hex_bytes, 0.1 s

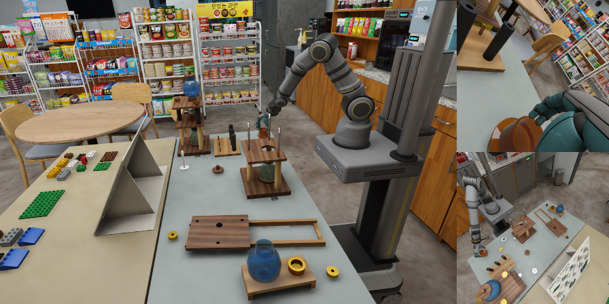R 155 553 1309, 0 100 0, -56 0 83, 59, tips 13 3 105, 18 75 106, 3 75 105. Base. Camera 615, -2 46 89, 100 5 0

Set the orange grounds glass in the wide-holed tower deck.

80080080080080080057A800800800800800800800800800800800800
